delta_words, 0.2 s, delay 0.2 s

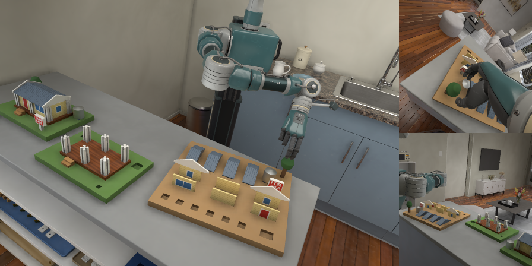R 410 534 824, -1 100 0, -34 -1 -94, 59, tips 15 10 124, 23 84 125, 6 84 125, -10 40 66, -21 39 60. Base. Camera 1538, 8 53 85, 99 -15 0

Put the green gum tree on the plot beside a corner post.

R right 8 down 11 tipaway 0 close 1t500500500i500500500m500501500r500500500l501500500 B500500500
